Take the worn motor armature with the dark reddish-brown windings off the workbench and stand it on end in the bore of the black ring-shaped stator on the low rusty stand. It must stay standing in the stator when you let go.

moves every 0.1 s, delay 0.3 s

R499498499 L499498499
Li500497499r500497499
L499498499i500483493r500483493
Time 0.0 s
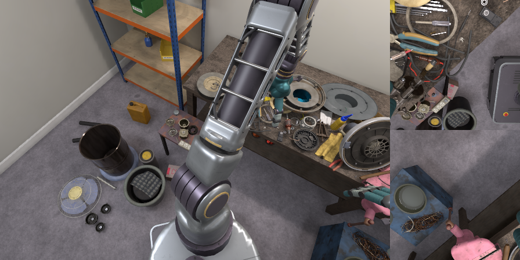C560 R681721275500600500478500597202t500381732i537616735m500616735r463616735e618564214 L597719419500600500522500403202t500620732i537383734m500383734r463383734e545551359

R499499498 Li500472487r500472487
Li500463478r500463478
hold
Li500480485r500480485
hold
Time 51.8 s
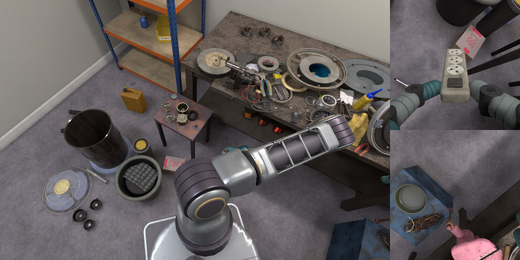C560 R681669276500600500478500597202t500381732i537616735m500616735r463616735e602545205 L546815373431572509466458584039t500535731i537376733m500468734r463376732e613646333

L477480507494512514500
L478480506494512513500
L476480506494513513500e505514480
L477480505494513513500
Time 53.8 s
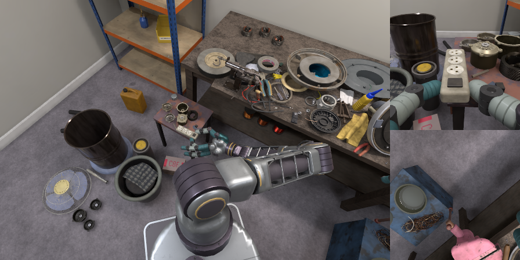C560 R681669276500600500478500597202t500381732i537616735m500616735r463616735e602544205 L500792409416525548550501587039t500535731i537376733m500468734r463376732e610674322

hold
L500502499
L500505499
L500508499501500500500
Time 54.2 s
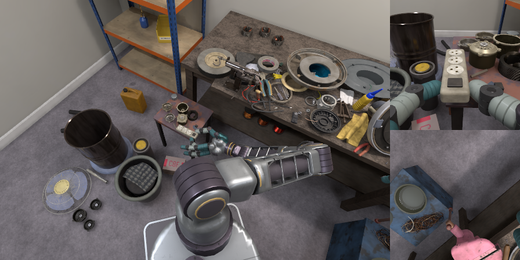C560 R681669276500600500478500597202t500381732i537616735m500616735r463616735e602545205 L500792410417526549551501586039t500535731i537376733m500468734r463376732e610675322

L500508500
L500507499
L501505500
L500503499500501499500
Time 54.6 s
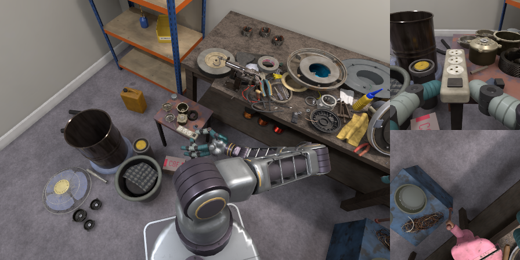C560 R681669276500600500478500597202t500381732i537616735m500616735r463616735e602545205 L500795410416526549550500586039t500535731i537376733m500468734r463376732e609677322

L500502500
hold
L500499500
hold
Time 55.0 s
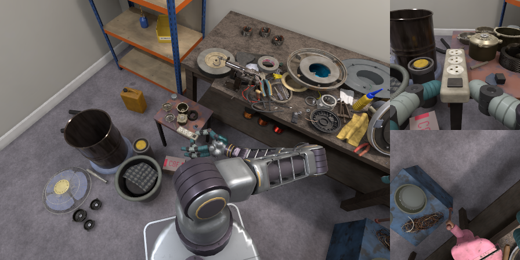C560 R681669276500600500478500597202t500381732i537616735m500616735r463616735e602545205 L500798410417526549551500586039t500535731i537376733m500468734r463376732e608679323

hold
Lt500481494m500529490
Lt500493498m500510497
Lt500501500m500499500
Lt500501500
Lt500502500m500499500
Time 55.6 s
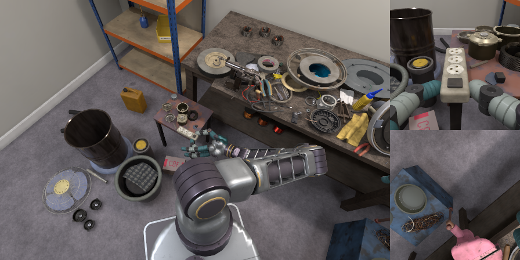C560 R681669276500600500478500597202t500381732i537616735m500616735r463616735e602545205 L500798410417526549551500586039t500535731i537376733m500468734r463376732e608680322

Lt500502500m500499500
Lt500506500i500493497m500494500r500493497
Lt500513501i500478488m500488500r500477488
Lt500510501i500476486m500490500r500473485
L499498499500499500500i500479486r500475484
Li500481486m500499500r500482486
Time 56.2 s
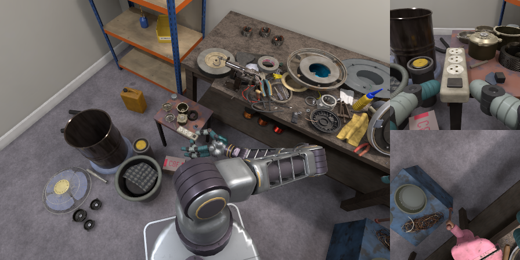C560 R681669276500600500478500597202t500381732i537616735m500616735r463616735e602545205 L500798410417526549551500586047t500539731i537374732m500463734r463375732e608680322

Li500485488r500488490
Li500490492r500492494
hold
Li500498498r500499499
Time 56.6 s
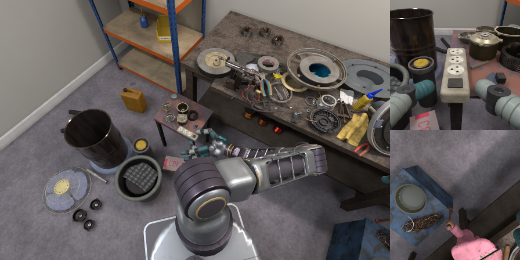C560 R681669276500600500478500597202t500381732i537616735m500616735r463616735e602545205 L500798410417526549550500586066t500548732i537346715m500454735r463344714e608679323

hold
L501498499r500498498
L505497496r500495495
L511496493
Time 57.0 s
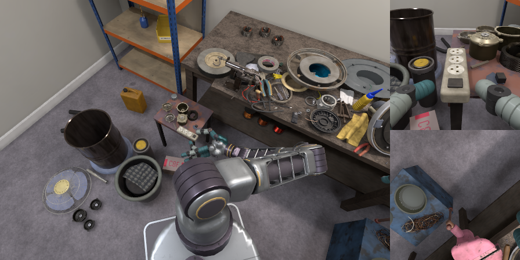C560 R681669276500600500478500597202t500381732i537616735m500616735r463616735e602545205 L500798410417526549550500586066t500548732i537337707m500454735r463337708e608679323

L516495490
L521495486501499499500
L527498480502497497500
L533503474503494494500e507486493
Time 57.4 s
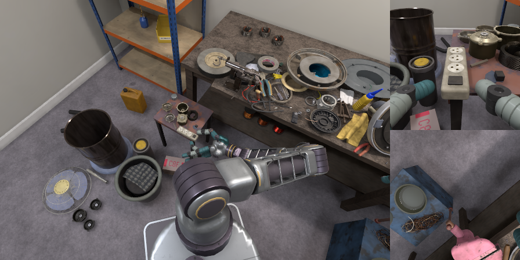C560 R681669276500600500478500597202t500381732i537616735m500616735r463616735e602545205 L503798409417526549550500586066t500548732i537336707m500454735r463339710e609678322

L536509469505491491500e506485497
L535515467506489489500e504485502
L531517470506488488500e502488507
L526518474506487487500e500489510
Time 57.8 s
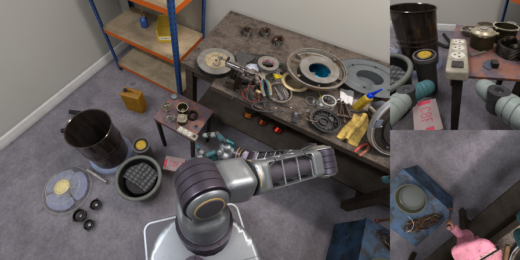C560 R681669276500600500478500597202t500381732i537616735m500616735r463616735e602545205 L514798401416529547547495588066t500548732i537336707m500454735r463339710e612672318

L521519478506487486500e499490513
L516519482506487486500e498491514
L513520485505487486500e497493515
R499498499 L510519488505487487500
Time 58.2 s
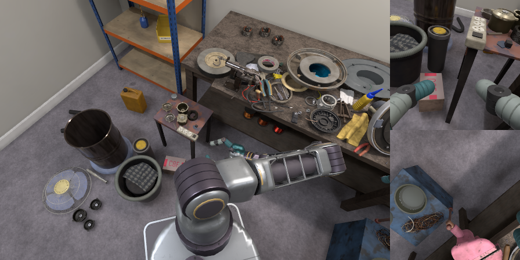C560 R681669276500600500478500597202t500381732i537616735m500616735r463616735e602545205 L527805388416540536531480593066t500548732i537336707m500454735r463339710e614666319

L508519490505488486500
L505520491505488486500
L504519492505488486500
L505520492505488486500
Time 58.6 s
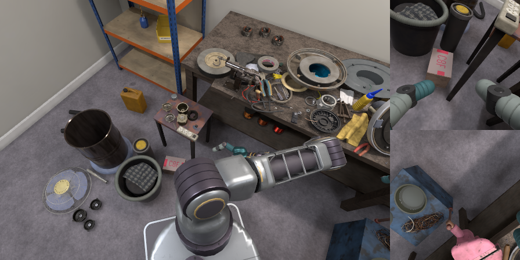C560 R681669276500600500478500597202t500381732i537616735m500616735r463616735e602545205 L534815381419553526508467594066t500548732i537336707m500454735r463339710e613663323

L505520492506488486500
L504519491506488486500
L504519491505489486500
L505519491505489486500
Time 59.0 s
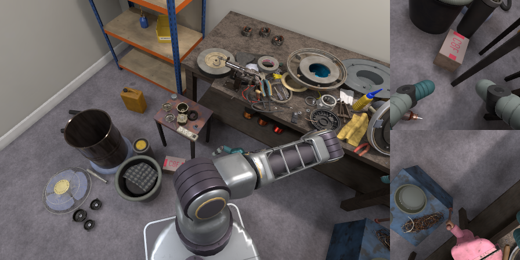C560 R681669276500600500478500597202t500381732i537616735m500616735r463616735e602545205 L536825378427566517485459590066t500548732i537336707m500454735r463339710e612661329

L505519492505488486500
L505519492506488486500
L503520491506489486500
L503521490505489486500
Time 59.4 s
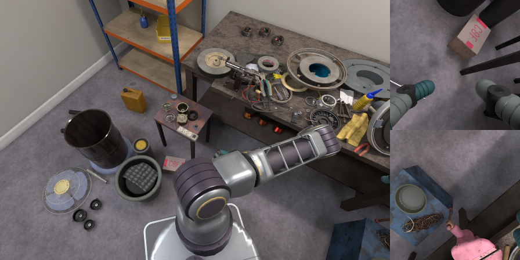C560 R681669276500600500478500597202t500381732i537616735m500616735r463616735e602545205 L539834374438578512461456581066t500548732i537336707m500454735r463339710e610661333

L503521490505489486500
L503522491506489486500
L501524491506489486500
L500526491506489486500
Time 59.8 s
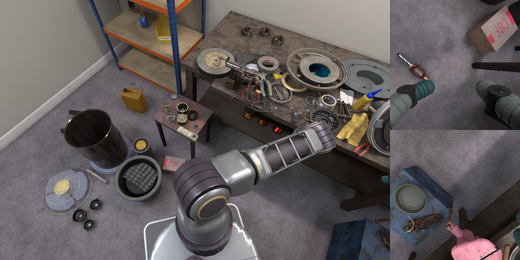C560 R681669276500600500478500597202t500381732i537616735m500616735r463616735e602545205 L541844370452587511440459568066t500548732i537336707m500454735r463339710e608662337

L498529491506489486500
L498531491506489486500
L496533491506489486500e476531519
L496535490506489486500e472535519
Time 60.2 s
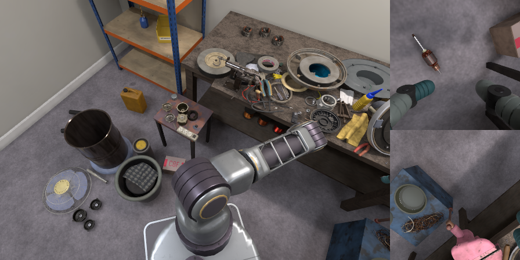C560 R681669276500600500478500597202t500381732i537616735m500616735r463616735e602545205 L543855367468594512422466552066t500548732i537336707m500454735r463339710e604668341

L494536490506489486500e470539515
L494537490506489486500e468542511
L494538491506489486500e464544510
L494538490506489486500e461545507
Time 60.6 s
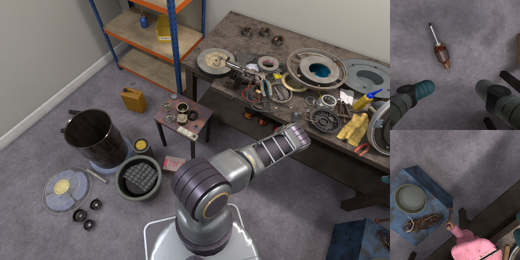C560 R681669276500600500478500597202t500381732i537616735m500616735r463616735e602545205 L542870364483597518409478534066t500548732i537336707m500454735r463339710e596681346

L495535491505490486500e462543504
L495531491505492488500e464539500
L496523493504494491500e471531499
L498515495503496493500e479521498
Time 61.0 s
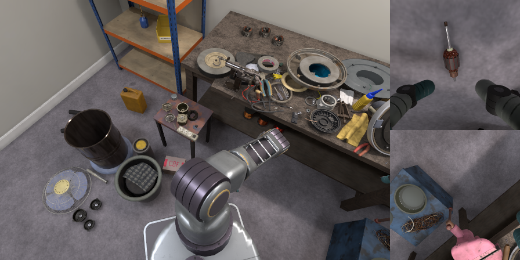C560 R681669276500600500478500597202t500381732i537616735m500616735r463616735e602545205 L541887360498597525402494516066t500548732i537336707m500454735r463339710e582699349

L500507498
hold
hold
hold
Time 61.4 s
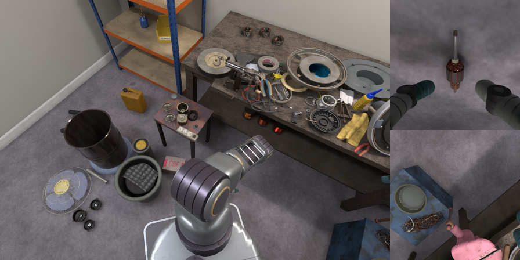C560 R681669276500600500478500597202t500381732i537616735m500616735r463616735e602545205 L540897358508595532400506505066t500548732i537336707m500454735r463339710e571712348

L500503501t500495500m500505500r500496497
L500509503
L501516505t500495500m500505500e484512501
L502521507t500494499i500503503m500509498r500502501e476515504
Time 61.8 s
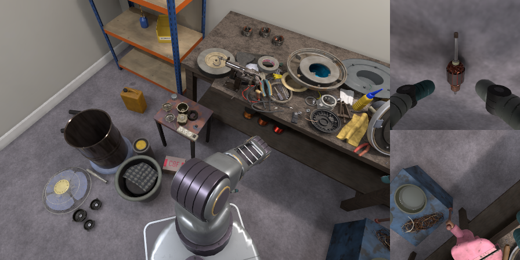C560 R681669276500600500478500597202t500381732i537616735m500616735r463616735e602545205 L540898358509594532400507506066t500548732i537336707m500454735r463339710e570713348

L503523507t500499500i500499500m500501500r500499499e477517500
L503521507e481517496
L502515504i500499499e481513501
L501510504i500499499e478508508
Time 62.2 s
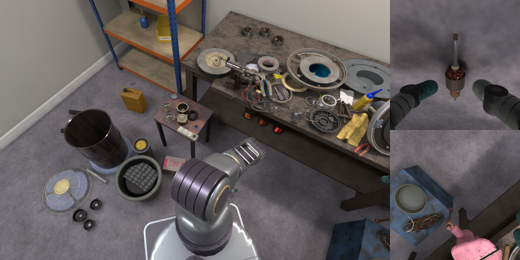C560 R681669276500600500478500597202t500381732i537616735m500616735r463616735e602545205 L540905360508595532400507506054t500543732i537336707m500461734r463337708e564717348

L500507503e477506510
L500505503500501499500e478505509
L500502501e485504507
Le492503504
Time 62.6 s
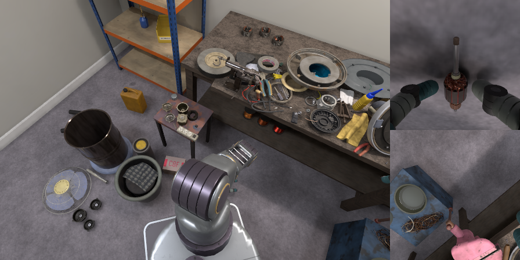C560 R681669276500600500478500597202t500381732i537616735m500616735r463616735e602545205 L541913362508595532400507506054t500543732i537338709m500460734r463335706e556723348

hold
hold
L501500502t500499501i500498498m500502500
L501500503t500493500m500508500
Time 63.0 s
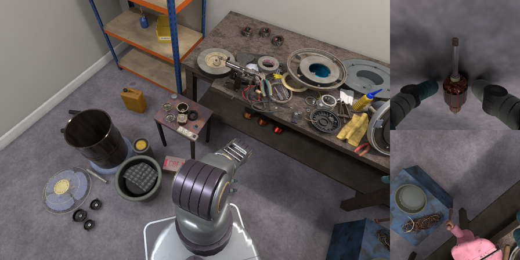C560 R681669276500600500478500597202t500381732i537616735m500616735r463616735e602545205 L541915363508595532400506506054t500542731i537338708m500460734r463335706e552723351

Lt500489500m500512500
Lt500489500m500511500
Lt500497499i500498498m500503499r500502502
Lt500492497i500501501m500514495r500508507
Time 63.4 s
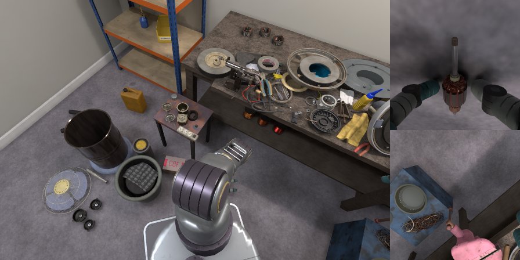C560 R681669276500600500478500597202t500381732i537616735m500616735r463616735e602545205 L541915363507595531400506506048t500540732i537338709m500464734r463335706e552723351

Lt500483493i500505504m500527488r500510508
L501499501t500475491i500510508m500535485r500510508
L502495501i500512509m500532486r500510508
L502490501t500474491i500510508m500534486r500510507
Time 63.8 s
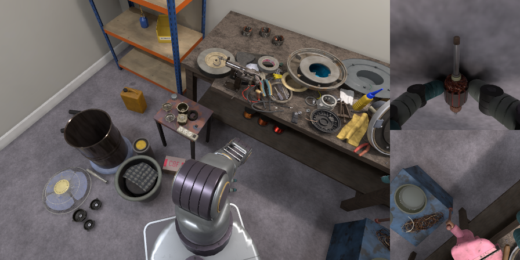C560 R681669276500600500478500597202t500381732i537616735m500616735r463616735e602545205 L541915364508595531400506506035t500536731i537340711m500472733r463340710e551723351

L501482502i500511507m500535485r500511507
L501476503t500477492i500510507m500532487r500511507
L501467504t500476492i500507504m500534486r500511506
L501462505t500475491i500507504m500536485r500511506e513471522
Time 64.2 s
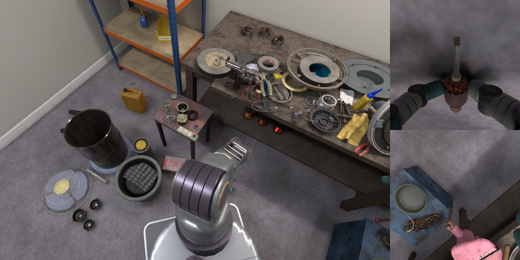C560 R681669276500600500478500597202t500381732i537616735m500616735r463616735e602545205 L541913364509595531400507506033t500534731i537353720m500472733r463353720e552722352

L501461505i500503502r500511506e512471521
L501466504i500505502r500511505e511475516
L501474502e509482510
L501483502
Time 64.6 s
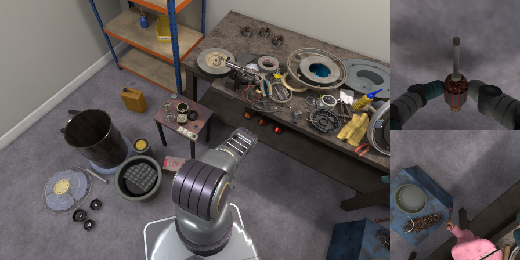C560 R681669276500600500478500597202t500381732i537616735m500616735r463616735e602545205 L542899365509594532401508507033t500533731i537363727m500472733r463366728e557712360

L500491501i500505502
Li500507503
hold
Li500505502
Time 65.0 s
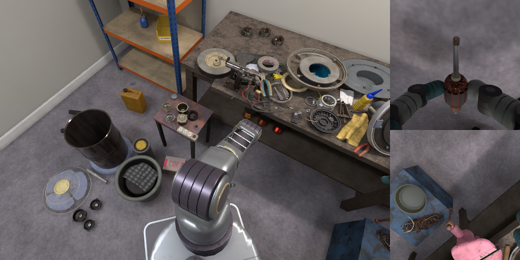C560 R681669276500600500478500597202t500381732i537616735m500616735r463616735e602545205 L542890366509595531401508507033t500533731i537368729m500472733r463376732e560704366

hold
hold
L500492501500502502500
L501485501499504504500
L503477503498506507500
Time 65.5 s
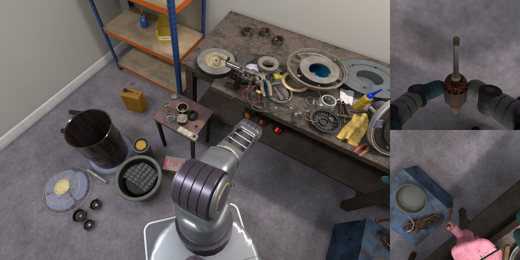C560 R681669276500600500478500597202t500381732i537616735m500616735r463616735e602545205 L542890366509595531400507507033t500533731i537376732m500472733r463376732e560703366

L502471503497508509500
L503466504497510511500
L503462505496511513500
L504461505496512514500
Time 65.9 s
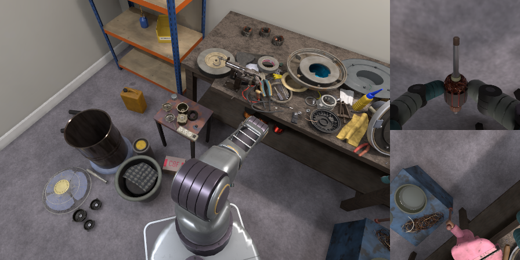C560 R681669276500600500478500597202t500381732i537616735m500616735r463616735e602545205 L543884367505596529401501514033t500533731i537376732m500472733r463376732e566698366

L504460505496512514500e544463477
L503461505497512514500
L504461505497512514500
L504461504497512514500
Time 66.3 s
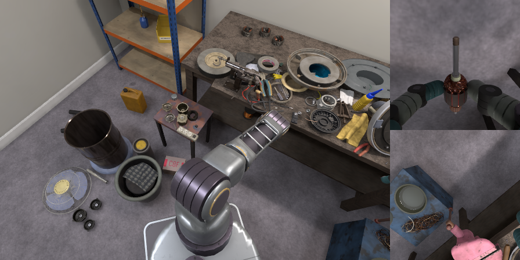C560 R681669276500600500478500597202t500381732i537616735m500616735r463616735e602545205 L543870369493597522406486531033t500533731i537376732m500472733r463376732e582682362

L504461505497512514500
L503461504497512514500
L503461504497512514500
L503461504497512514500
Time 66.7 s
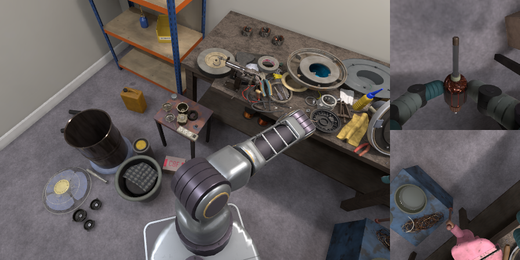C560 R681669276500600500478500597202t500381732i537616735m500616735r463616735e602545205 L544854371479596519417472549033t500533731i537376732m500472734r463376732e597667352

L503461504497512514500
L503462505497512514500
L501462506497512514500
L500462507498512514500
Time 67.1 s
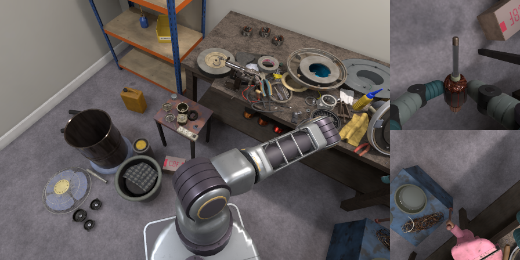C560 R681669276500600500478500597202t500381732i537616735m500616735r463616735e602545205 L545838372465592518434462565033t500533731i537376732m500472734r463376732e609656338

L499463508498512514500
L497464509497512514500
L495464511497513513500e508496472
L495464513497513513500e507498473
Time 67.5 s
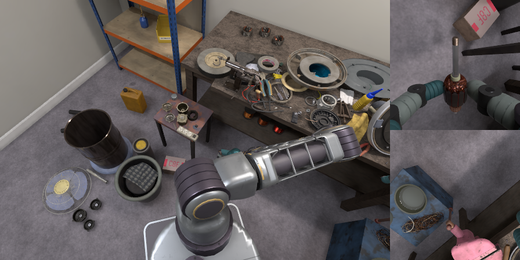C560 R681669276500600500478500597202t500381732i537616735m500616735r463616735e602545205 L545823375452585520455456578033t500533731i537376732m500471734r463376732e616648324

L494464513497512513500e506499475
L492465515497512514500e505500478
L490465515497512514500
L489465516497512513500
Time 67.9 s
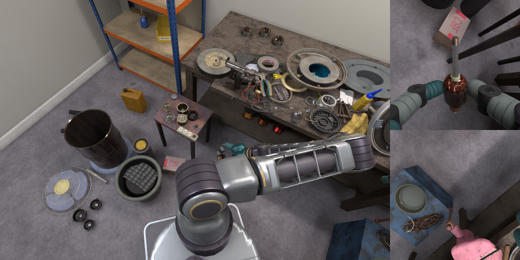C560 R681669276500600500478500597202t500381732i537616735m500616735r463616735e602545205 L543809380441577525479455587033t500533731i537376732m500471734r463376732e619643315

L489465518498512513500
L489465518498512513500
L489466518497513513500
L488465517497513513500e503504480
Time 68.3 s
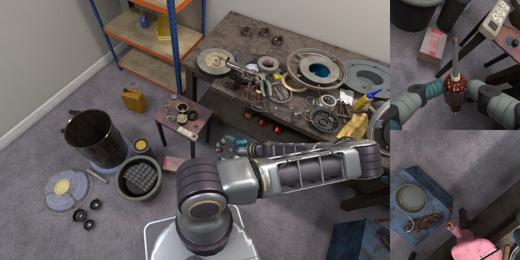C560 R681669276500600500478500597202t500381732i537616735m500616735r463616735e602545205 L538794387433567532503460591033t500533731i537376732m500471734r463376732e621640308

L488465517497512513500e503506478
L489465517497512513500e502509479
L488465519498512513500e501509483
L485468523498513513500e501512484
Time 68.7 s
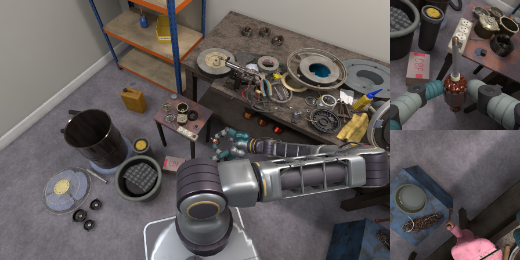C560 R681668276500600500478500597202t500381732i537616735m500616735r463616735e602544205 L534780396428556541527468591033t500533731i537376732m500471734r463376732e622639302

L481470527497513513500e500518487
L477476532497511512500
L474480538498510511500
L472490541499508508500
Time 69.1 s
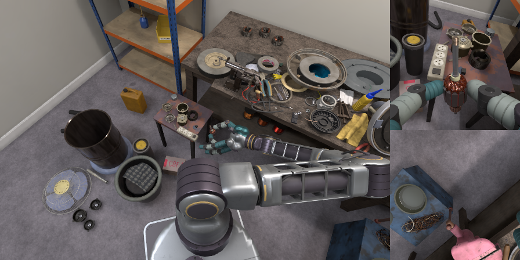C560 R681669276500600500478500597202t500381732i537616735m500616735r463616735e602544205 L528766405427546551548480586033t500533731i537376732m500471734r463376732e622641296

L471496542500506506500
L471500542500505504500
L471502542500505503500
L472504542500505503500e487541520
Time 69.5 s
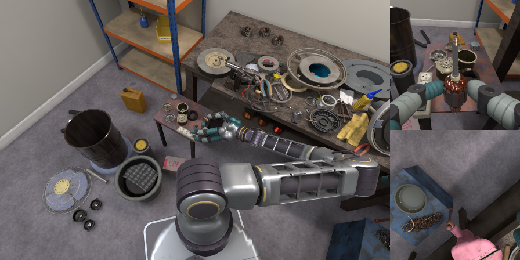C560 R681669276500600500478500597202t500381732i537616735m500616735r463616735e602545205 L517760422428538558560492579033t500533731i537376732m500471734r463376732e621650299

L472504540500505503500
L474504537500504502500
L477503533500504502500
L482501525
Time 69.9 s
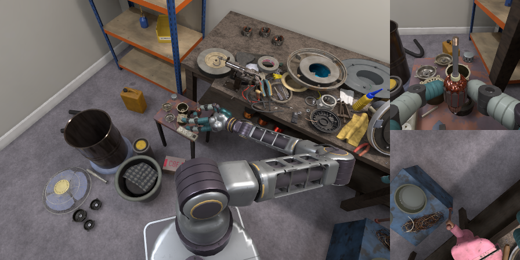C560 R681669276500600500478500597202t500381732i537616735m500616735r463616735e602544205 L505762440429535561565497576033t500533731i537376732m500471734r463376732e617663311

L487501516500503500500
L494499508
hold
hold
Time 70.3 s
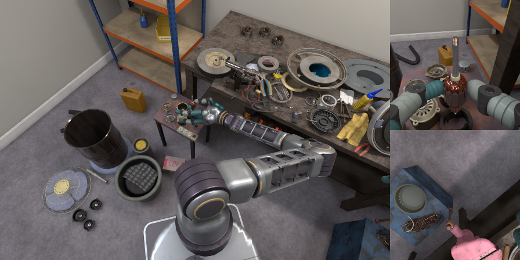C560 R681669276500600500478500597202t500381732i537616735m500616735r463616735e602545204 L497764453430533563567500574033t500533731i537376732m500471734r463376732e611673321

hold
L499503499
L499510498499500499500
L499517498498500498500
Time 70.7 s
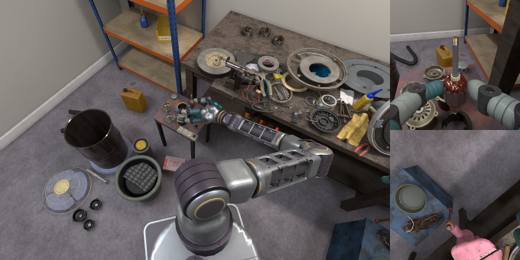C560 R681669276500600500478500597202t500381732i537616735m500616735r463616735e602545205 L496764455431534564568500573033t500533731i537376732m500471734r463376732e610675322

L500521499498501497500
L499523499
L498523499
L497517501
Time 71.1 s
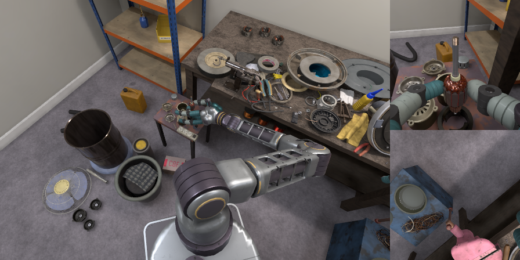C560 R681669276500600500478500597202t500381732i537616735m500616735r463616735e602545205 L496770455432536564568500573033t500533731i537376732m500471734r463376732e609677323

L496511502
L496505502
L498504501
L499503500
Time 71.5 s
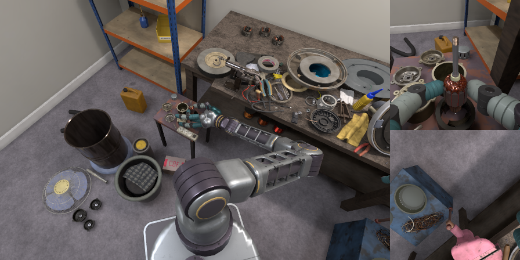C560 R681669276500600500478500597202t500381732i537616735m500616735r463616735e602545204 L495779455432537564568500573033t500533731i537376732m500471734r463376732e606683324

L500503499
hold
hold
L499500500
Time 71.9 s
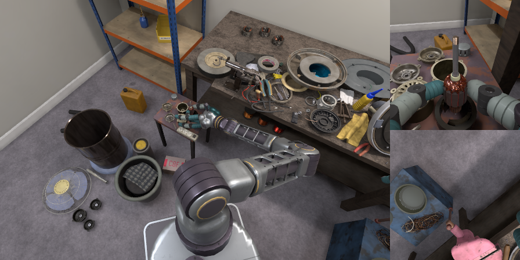C560 R681669276500600500478500597202t500381732i537616735m500616735r463616735e602545205 L494782456433537564569500573033t500533731i537376732m500471734r463376732e605685325

hold
Lt500482494m500528489
L500501499t500494498m500510497
Lt500501500m500499500
Lt500501500m500499500
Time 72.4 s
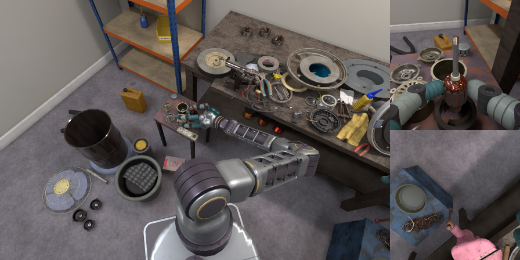C560 R681669276500600500478500597202t500381732i537616735m500616735r463616735e602545205 L494782456433537564569500573033t500533731i537376732m500471734r463376732e604685326

Lt500502500m500499500
Lt500502500m500499500
Lt500506500i500493497m500494500r500493497
Lt500514501i500479489m500486500r500477488
Lt500515501i500478488m500484500r500473485
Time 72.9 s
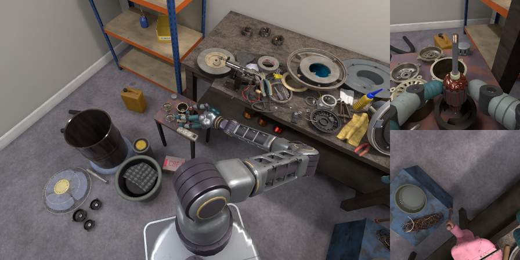C560 R681669276500600500478500597202t500381732i537616735m500616735r463616735e602545205 L494783456433537564569500573038t500535731i537376732m500468734r463376732e604686325

Lt500510500i500478486m500489500r500475484
Lt500505500i500480485r500482487
Li500484488r500488490
L500497499i500489492r500493494
